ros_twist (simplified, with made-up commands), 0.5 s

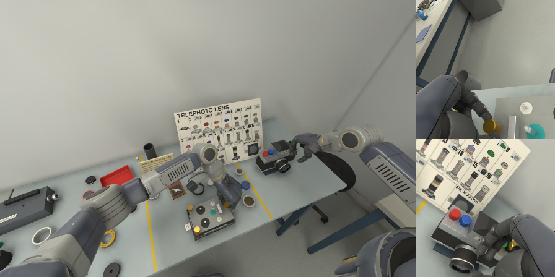R 484 -399 191, 0 0 -100, 99 17 0, 21, tips 14 29 124, 23 64 125, 7 65 125, -10 40 66, -21 39 60. L 375 -112 77, 0 0 -100, 68 74 0, 8, tips 16 -30 125, 15 -60 126, 6 -45 64, -10 -43 56, -22 -41 52. Base. Camera 114 -12 702, 70 -8 -71, -11 -99 0

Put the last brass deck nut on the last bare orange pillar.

right_twist: {linear: {x: 0.000, y: 0.000, z: 0.000}, angular: {x: 0.00, y: 0.00, z: 0.00}}
right_gripper: {position: 0.021}
right_thumb: {thumb_x: 0.000, thumb_y: 0.000, thumb_z: 0.000}
right_index: {index_x: 0.000, index_y: 0.000, index_z: 0.000}
right_middle: {middle_x: 0.000, middle_y: 0.000, middle_z: 0.000}
right_ring: {ring_x: 0.000, ring_y: 0.000, ring_z: 0.000}
right_little: {little_x: 0.000, little_y: 0.000, little_z: 0.000}
left_twist: {linear: {x: -0.002, y: 0.000, z: -0.004}, angular: {x: 0.00, y: 0.00, z: 0.00}}
left_gripper: {position: 0.015}
left_thumb: {thumb_x: -0.002, thumb_y: 0.032, thumb_z: 0.006}
left_index: {index_x: -0.003, index_y: -0.033, index_z: 0.006}
left_middle: {middle_x: 0.000, middle_y: 0.000, middle_z: 0.005}
left_ring: {ring_x: 0.000, ring_y: 0.003, ring_z: 0.006}
left_little: {little_x: -0.001, little_y: 0.002, little_z: 0.005}
cmd_vel: {linear: {x: 0.000, y: 0.000}, angular: {z: 0.000}}
